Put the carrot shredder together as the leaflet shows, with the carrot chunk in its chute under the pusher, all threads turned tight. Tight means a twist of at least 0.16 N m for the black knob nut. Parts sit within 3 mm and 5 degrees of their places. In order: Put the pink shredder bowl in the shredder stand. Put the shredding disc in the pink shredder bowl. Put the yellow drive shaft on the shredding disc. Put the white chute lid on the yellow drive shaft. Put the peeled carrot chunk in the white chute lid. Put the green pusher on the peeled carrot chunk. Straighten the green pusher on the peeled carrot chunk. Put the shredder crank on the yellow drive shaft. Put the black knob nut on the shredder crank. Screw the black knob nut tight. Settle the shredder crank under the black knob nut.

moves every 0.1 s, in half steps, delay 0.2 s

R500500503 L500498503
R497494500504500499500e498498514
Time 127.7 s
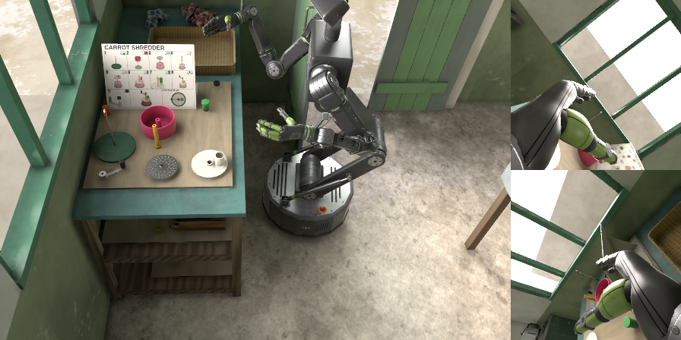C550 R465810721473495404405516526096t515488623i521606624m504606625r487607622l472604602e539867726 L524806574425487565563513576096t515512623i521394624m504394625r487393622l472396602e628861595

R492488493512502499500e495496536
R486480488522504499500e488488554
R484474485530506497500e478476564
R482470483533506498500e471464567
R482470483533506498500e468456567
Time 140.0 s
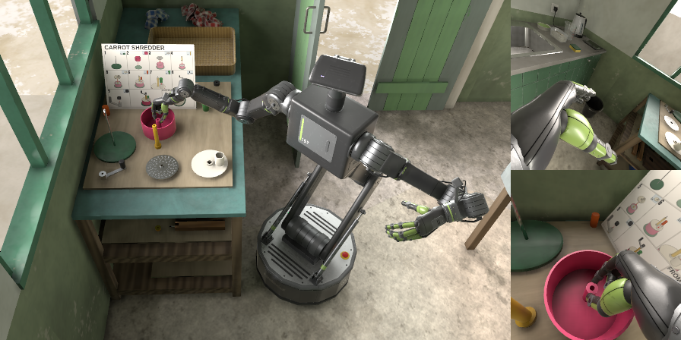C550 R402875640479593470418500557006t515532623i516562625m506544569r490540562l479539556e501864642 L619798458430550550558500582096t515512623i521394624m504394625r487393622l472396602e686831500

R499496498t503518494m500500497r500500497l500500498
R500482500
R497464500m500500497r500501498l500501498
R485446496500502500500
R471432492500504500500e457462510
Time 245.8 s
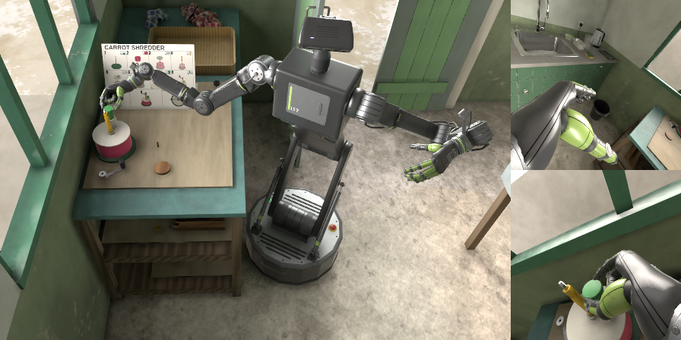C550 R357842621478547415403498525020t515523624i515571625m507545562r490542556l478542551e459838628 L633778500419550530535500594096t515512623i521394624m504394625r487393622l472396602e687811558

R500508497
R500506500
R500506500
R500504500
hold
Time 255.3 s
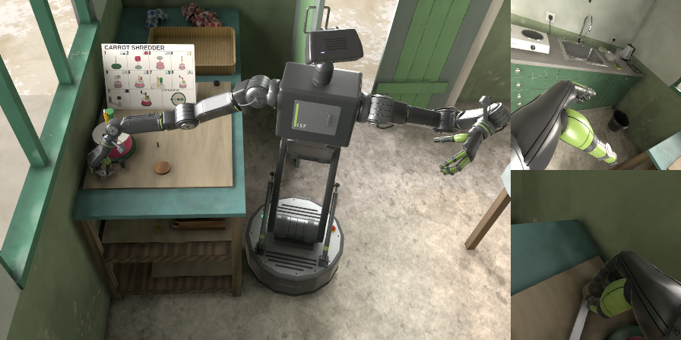C550 R352884566502600496417500444011t515528624i515564625m507544570r490540562l479539556e443822590 L659778507414550506506500600096t515512623i521394624m504394625r487393622l472396602e693811578

Rt502522493m500500497r500500497l500500498
Rm500500497l500500498
R502494499t503523492i503477491m500500497r500501497l500501498
R500480500t503524492m500500497l500501498
R500466500500502500500m500501498
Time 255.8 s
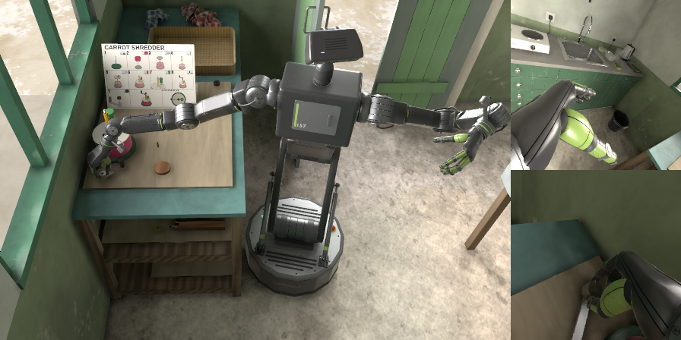C550 R352884566502600496417500444010t515528624i517564625m507544565r491540558l479540553e443822590 L659778507414550506506500600096t515512623i521394624m504394625r487393622l472396602e693811578

R501462502500514500500t504525491i502476490r499501499l500501499
R504468505502526499500t504527490i502475489m500501499
R505476506500532500500i503474489r499502499
R505484506500536500500
R502492506499538498500t503528489
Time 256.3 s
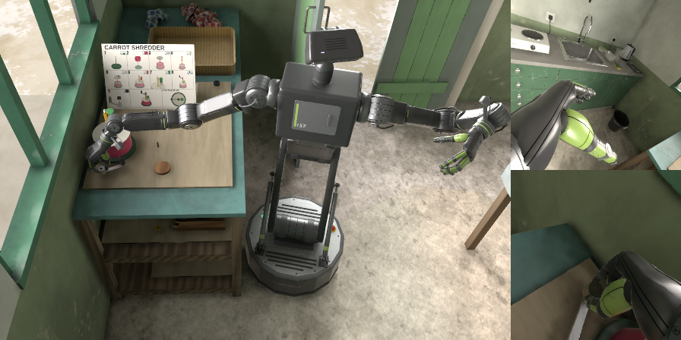C550 R352876567501600496409499458011t516528624i516564625m507545563r490542556l478542551e447827594 L659778507414550505506500600096t515512623i521394624m504394625r487393622l472396602e693811578

R502492506499538498500
R503492508502536499500t507527490i498474489
R503486508502536499500
R503480508500538500500t510527490
R503476510500538500500t505528489i505475490
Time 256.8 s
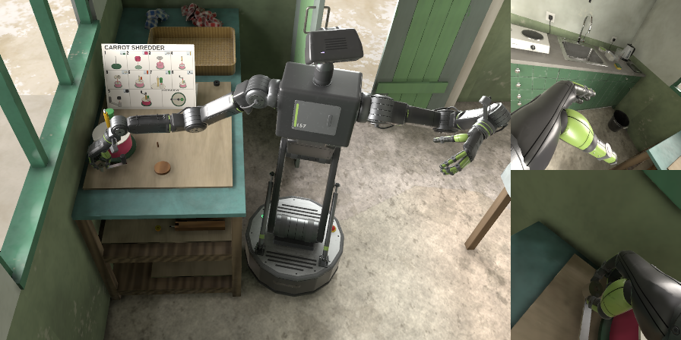C550 R353874570500600495400500492011t516529624i515564625m507545563r490543556l478542551e450832594 L659778507414550505506500600096t515512623i521394624m504394625r487393622l472396602e693811578

R502470513502536499500
R504466515502536499500t500527489
R504460515500536500500i499473488
R504458515500536500500
R502454516502536499500t507527490
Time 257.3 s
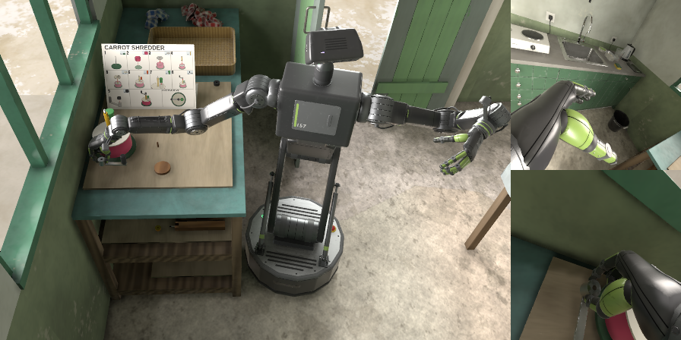C550 R354866574498600495404499527010t515529624i521564625m507545563r490543556l478542551e450833592 L659778507414550506506500600096t515512623i521394624m504394625r487393622l472396602e693811578

R503448518502538499500
R504446519502538499500i503474489
R503442520500536500500
R503440520499536498500
R504438522500536497500i495473487
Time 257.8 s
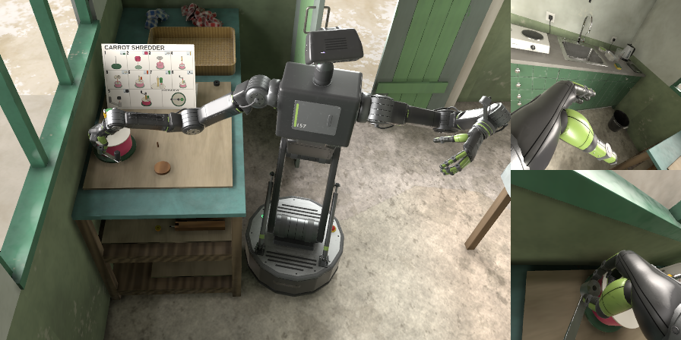C550 R354853579496600496419499558010t518529624i526563625m507545563r490543556l478542551e446828589 L659778507414550505506500600096t515512623i521394624m504394625r487393622l472396602e693811578

R504440522502536499500e476458495
R504440525500536500500t509527489
R505442526500536500500t506528489i504476490
R503442528502536499500t501528489
R503444530502538499500
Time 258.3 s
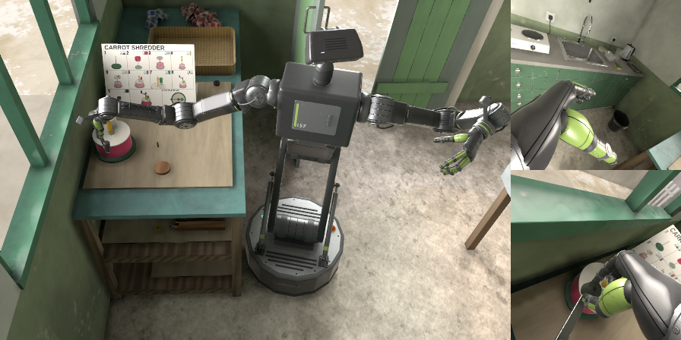C550 R355837585495600498443499582010t523529624i515563624m507545563r490543556l478542551e440817587 L659778507414550506506500600096t515512623i521394624m504394625r487393622l472396602e693811578

R504448535500538500500t497527489i504476490
R504456542500536500500
R503462550499536498500
R503472558499534498500
R504482562500530500500
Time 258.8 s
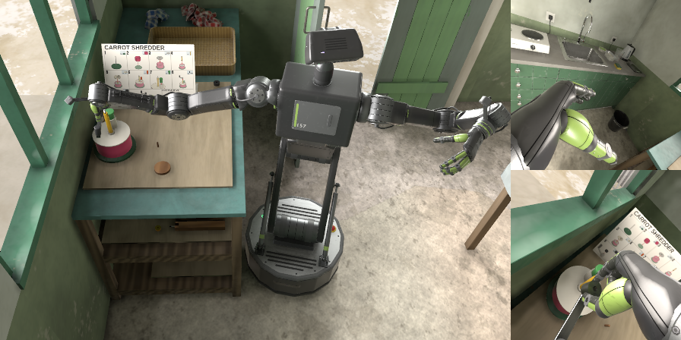C550 R356825596495600500475499597010t521529624i515564625m507545563r490543556l478542551e436803587 L659778507414550506506500600096t515512623i521394624m504394625r487393622l472396602e693811578

R504492552500524500500t498527490i505474490
R502494536500516500500
R502494516501508502500
R502496503
hold
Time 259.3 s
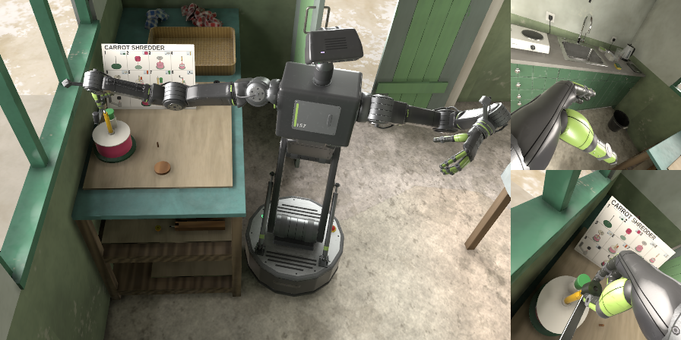C550 R356823609495600500494499600010t519529624i515565625m507545563r490543556l478542551e434796590 L659778507414550505506500600096t515512623i521394624m504394625r487393622l472396602e693811578

hold
R500514497500498497500t499526490i505473489
R500530497501496494500
R502534496499496496500
R502528496
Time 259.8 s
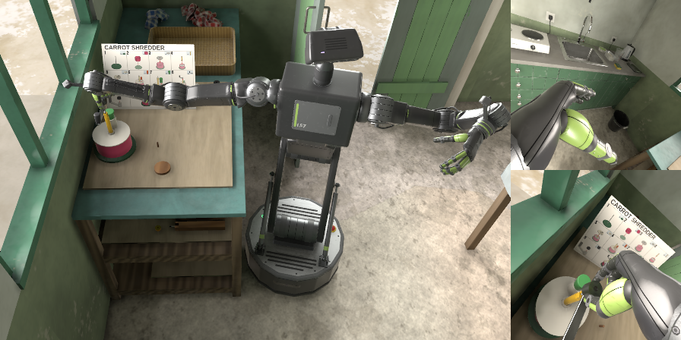C550 R356826609497600501493499600010t517529624i515565625m507545563r490543556l478542551e434797589 L659778507414550505506500600096t515512623i521394624m504394625r487393622l472396602e693811578

R502514499
hold
hold
hold
hold
hold
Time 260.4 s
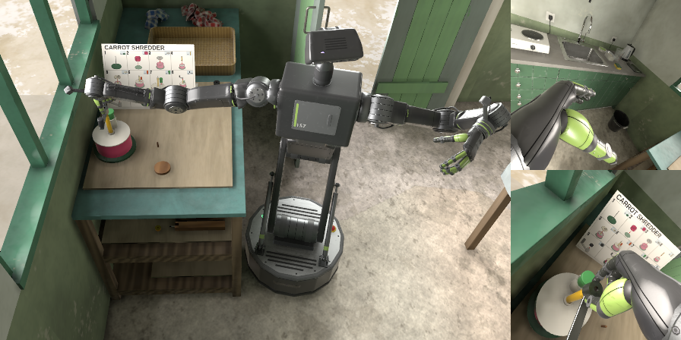C550 R357831608497600500492499600010t516529624i515565625m507545563r490543556l478542551e435800589 L659778507414550505506500600096t515512623i521394624m504394625r487393622l472396602e693811578

R501498494500506500500
R501500494500512500500
R502500499
hold
R502500499
R502502499500500500500
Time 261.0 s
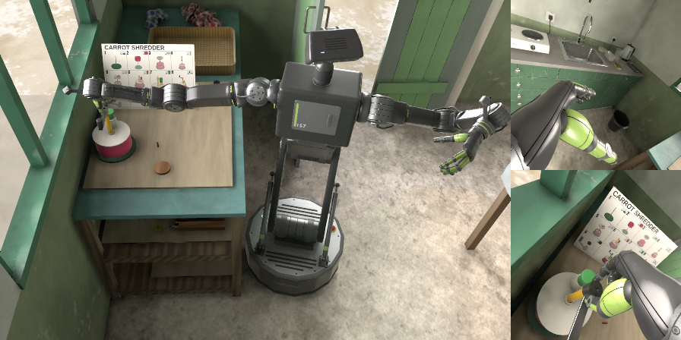C550 R356831608497600501497499600010t516529624i515565625m507545563r490543556l478542551e434797588 L659778507414550506506500600096t515512623i521394624m504394625r487393622l472396602e693811578

R502502499
R503504498
R503506498
R502496499
hold
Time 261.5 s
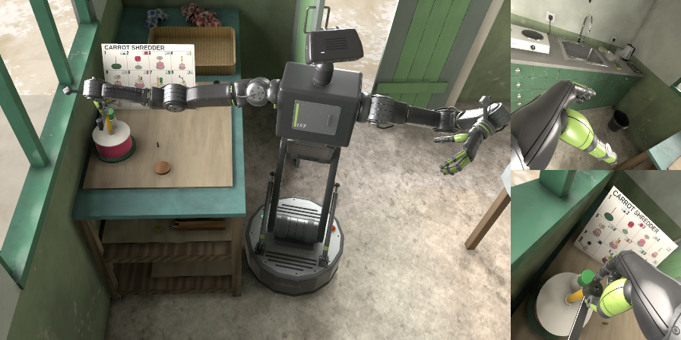C550 R357832608497600501497499600010t516529624i515565625m507545563r490543556l478542551e434798588 L659778507414550506506500600096t515512623i521394624m504394625r487393622l472396602e693811578

hold
hold
hold
hold
R502498499
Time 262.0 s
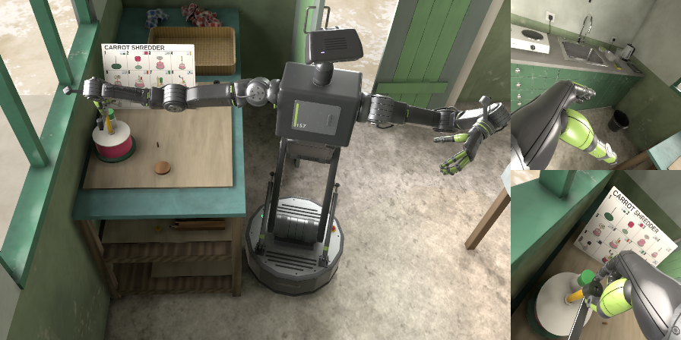C550 R357832608497600501497499600010t516529624i515565625m507545563r490543556l478542551e434797588 L659778507414550505506500600096t515512623i521394624m504394625r487393622l472396602e693811578

R500502497
R500504497
R502506499
hold
hold
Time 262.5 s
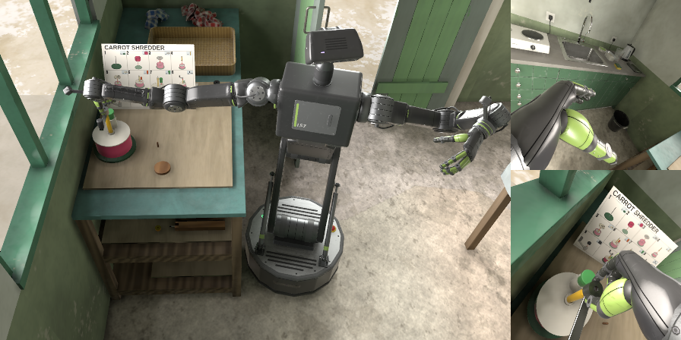C550 R357832608497600501497499600010t516529624i515564625m507545563r490543556l478542551e434797588 L659778507414550506506500600096t515512623i521394624m504394625r487393622l472396602e693811578

R500504497
R500502497
hold
R500500497
hold
R499500498
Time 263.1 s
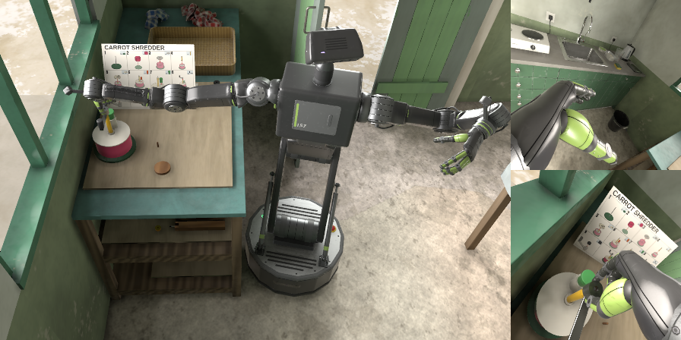C550 R357832608497600501497499600010t516529624i515564625m507545563r490543556l478542551e434797588 L659778507414550505506500600096t515512623i521394624m504394625r487393622l472396602e693811578

R498498501
hold
R502500499
R502502499
R502502499
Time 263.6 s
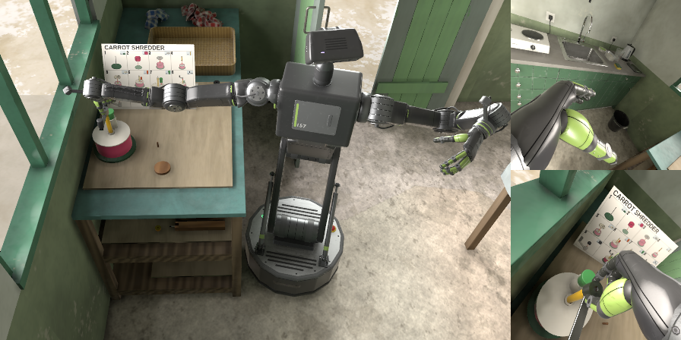C550 R356832608497600501497499600010t516529624i515564625m507545563r490543556l478542551e434797588 L659778507414550505506500600096t515512623i521394624m504394625r487393622l472396602e693811578

R502502499
R502504499
R502506499
R502506499t501526490
R502506499
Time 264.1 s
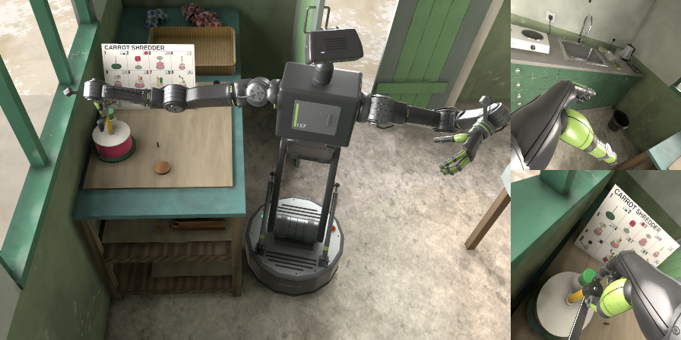C550 R356834608497600501497499600010t516529624i515564625m507545563r490543556l478542551e434798588 L659778507414550505506500600096t515512623i521394624m504394625r487393622l472396602e693811578

R502506499
R502506499
R503508498
R500510497
R500510497
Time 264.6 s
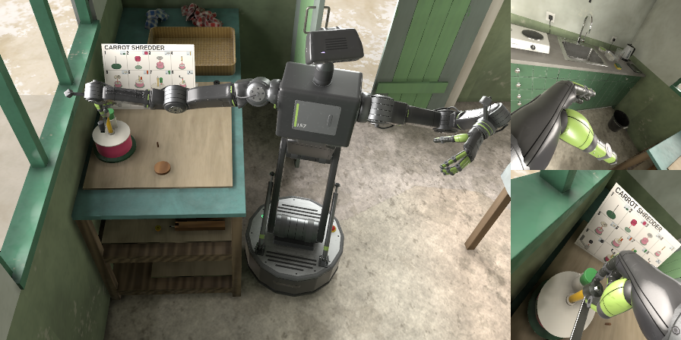C550 R356835609497600501497499600010t515529624i515564625m507545563r490543556l478542551e435799588 L659778506414550506506500600096t515512623i521394624m504394625r487393622l472396602e693811578

hold
R500512497
R500510497499500498500
hold
R499500498500500500500
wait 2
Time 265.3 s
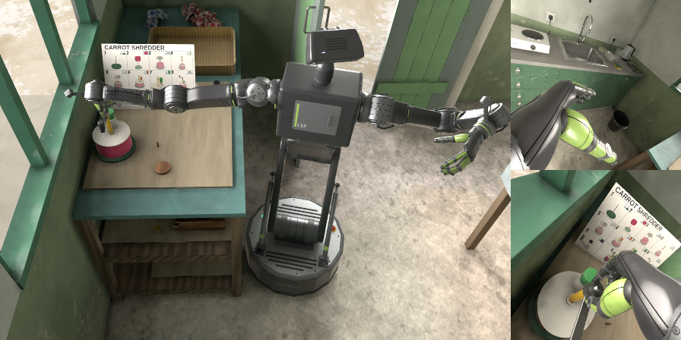C550 R356835609496600501497499600010t515529624i515564625m507545563r490543556l478542551e435798588 L659778507414550506506500600096t515512623i521394624m504394625r487393622l472396602e693811578

hold
hold
hold
R500500497500504500500
R502498499500506500500
hold
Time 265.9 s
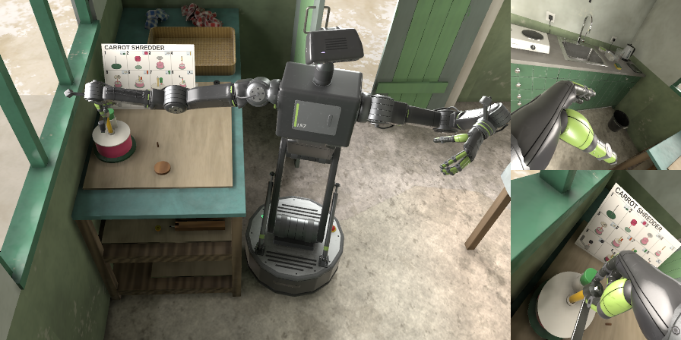C550 R356835609496600501498499600010t515529624i515564625m507545563r490543556l478542551e434798587 L659778507414550506506500600096t515512623i521394624m504394625r487393622l472396602e693811578

R503500500500502500500
R501500502
R498500501
hold
R497502500
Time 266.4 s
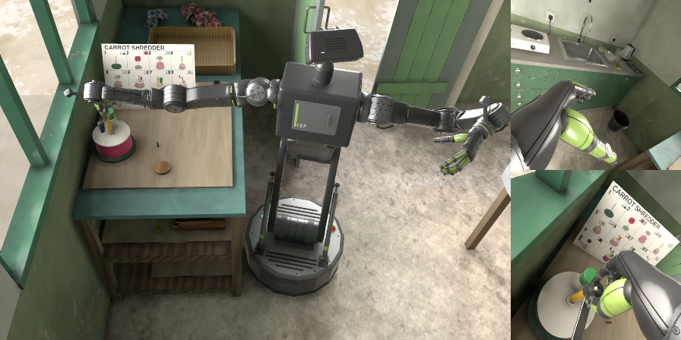C550 R356835609496600501500499600011t514529624i515564625m507545563r490543556l478542551e434796587 L659778506414550506506500600096t515512623i521394624m504394625r487393622l472396602e693811578

R498502497t504527490
R499502496
R502504496
R503504498
R502506499
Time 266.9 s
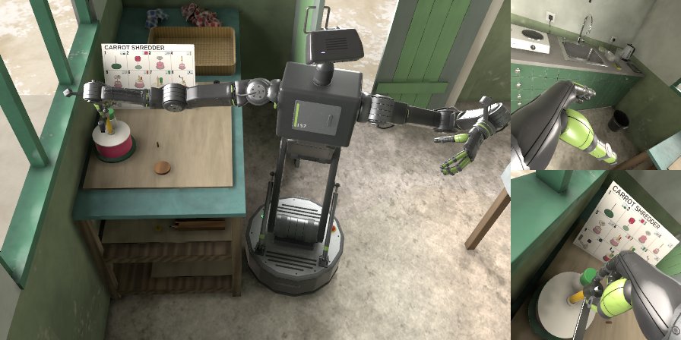C550 R356835609496600501501499600010t514529624i515564625m507545563r490543556l478542551e434796587 L659778507414550506506500600096t515512623i521394624m504394625r487393622l472396602e693811578

R499508498
R499510498
hold
R499512498499500498500
hold
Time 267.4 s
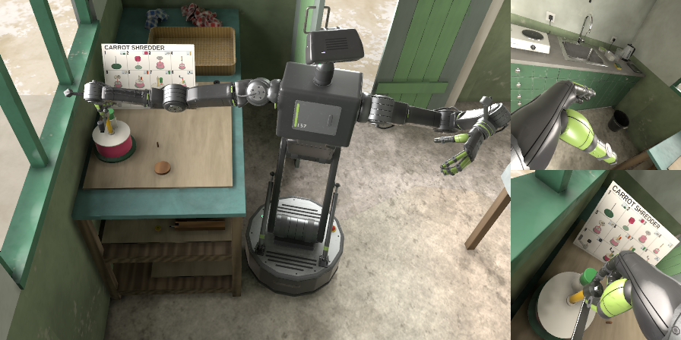C550 R356836609496600501501499600011t515529624i515564625m507545563r490543556l478542551e434796587 L659778506414550506506500600096t515512623i521394624m504394625r487393622l472396602e693811578

hold
R499508498
R499504498
R499502498
R500500497
hold
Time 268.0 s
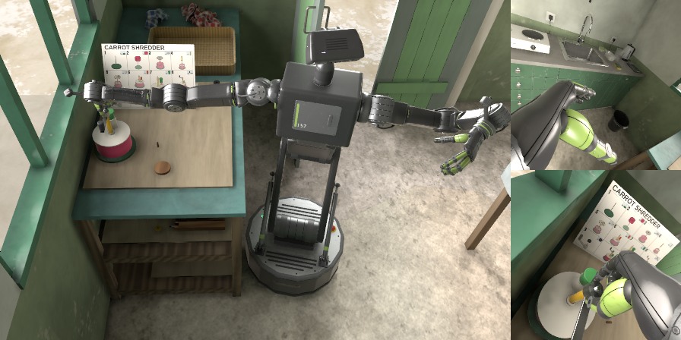C550 R356835609496600501501499600011t515529624i515564625m507545563r490543556l478542551e434796587 L659778506414550506506500600096t515512623i521394624m504394625r487393622l472396602e693811578

R503500498
R502500496
R499500496
hold
R497498500
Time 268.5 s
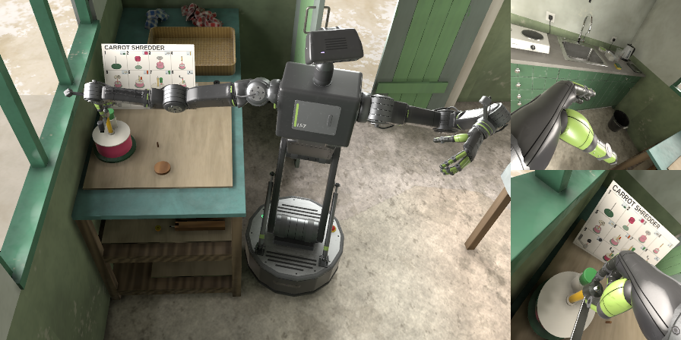C550 R356836608497600501501499600011t515529624i516564625m507545563r490543556l478542551e434796587 L659778507414550506506500600096t515512623i521394624m504394625r487393622l472396602e693811578

hold
R500496500
R501498502t505527490
R504498502
R503500500
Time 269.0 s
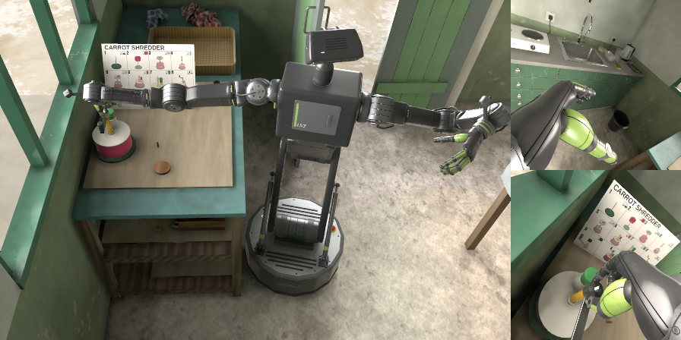C550 R356836609497600501501499600011t515529624i515564625m507545563r490543556l478542551e434795586 L659778507414550505506500600096t515512623i521394624m504394625r487393622l472396602e693811578

R500502497
R500502497
R500502497
hold
hold
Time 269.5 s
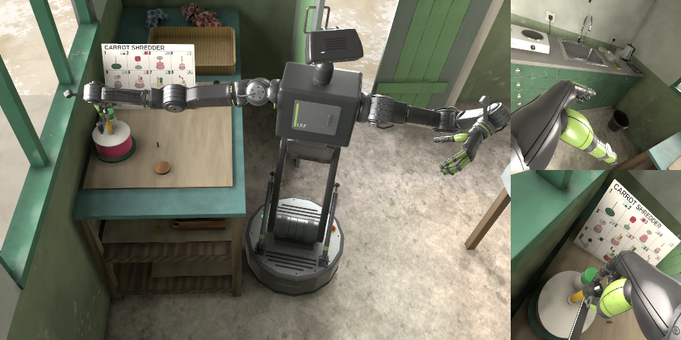C550 R356837609496600501501499600011t516529624i515564625m507545563r490543556l478542551e434796587 L659778507414550505506500600096t515512623i521394624m504394625r487393622l472396602e693811578

hold
R500502497500496500500
R502500499500492500500
hold
R500502500500496500500
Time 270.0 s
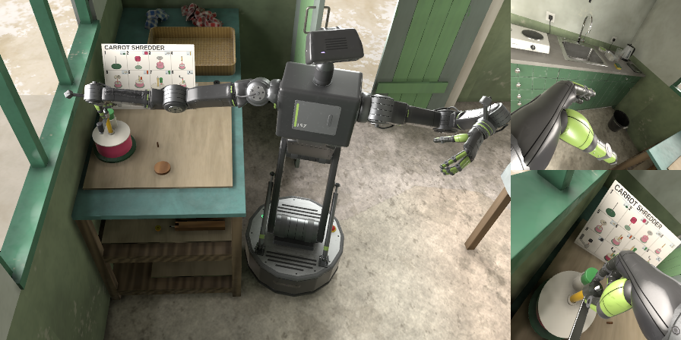C550 R356837609496600501498499600011t517529624i515564625m507545563r490543556l478542551e435799588 L659778507414550506506500600096t515512623i521394624m504394625r487393622l472396602e693811578

R500500497
R500500497500500500500
hold
hold
Rt501521493i503480493
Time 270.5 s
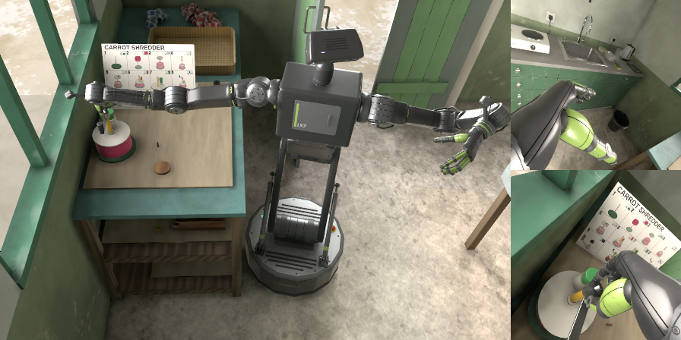C550 R356837609496600501496499600011t517529624i515564625m507545563r490543556l478542551e435800588 L659778507414550505506500600096t515512623i521394624m504394625r487393622l472396602e693811578

R502502499500500503500t500507498i501493498
Rt500499500i500501500
R500502497500500497500t500497500i500503500
R500500497500500497500t500496500i500505500
R500492500500500503500t499488500i500511500m500499505r500498504l501498502
R502472499501500502500t499491500m500499506r500499504l501497503
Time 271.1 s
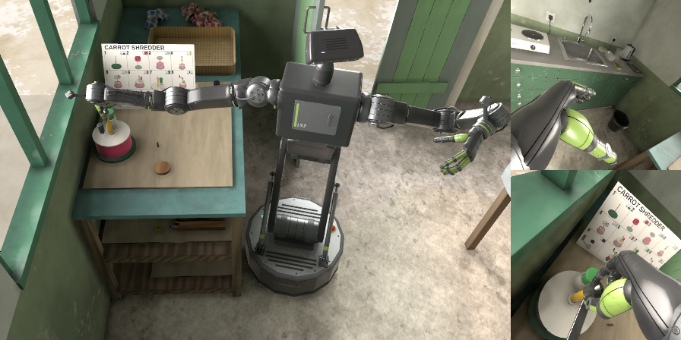C550 R356837608497600501496499600015t516526624i515567625m507545563r490543556l478542551e435800588 L659778507414550505506500600096t515512623i521394624m504394625r487393622l472396602e693811578

R504444499i500505500m500500506r500500505l500498505
R504416499500500500500m500500506r500499505
R506404498500498503500m500500505r500499505l500500503
R509418498497494510500r500499503
R509444496496490515500m500500502r500500502l501500502
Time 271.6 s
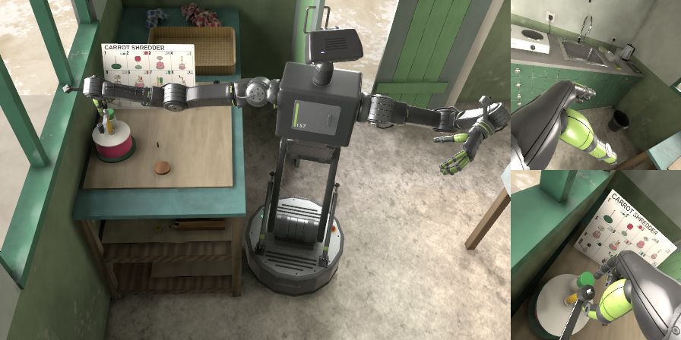C550 R356824608495600501496499600029t515517624i515577625m507544572r490541563l478539556e434794589 L659778507414550505506500600096t515512623i521394624m504394625r487393622l472396602e693811578

R512468496497488522500
R513482498496488528500l501500502
R514488502494486529500l500500501
R514488499494484532500
R516488498494486532500e525564504
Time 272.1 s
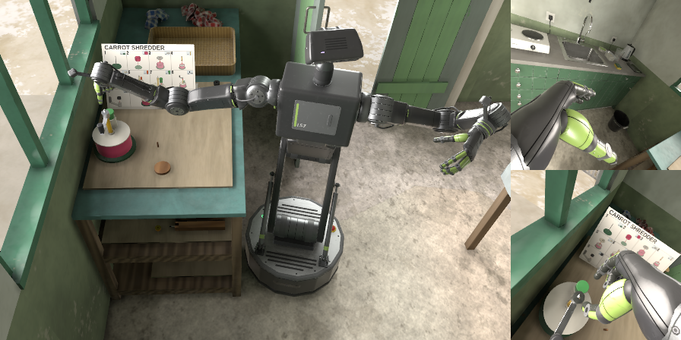C550 R358812607476597496486500599029t515516624i515576625m507544574r490541566l479539559e438810591 L659778507414550505506500600096t515512623i521394624m504394625r487393622l472396602e693811578

R514488499493488528500
R512490499494488522500
R510494497496492515500
R505498496499496508500
R502498496
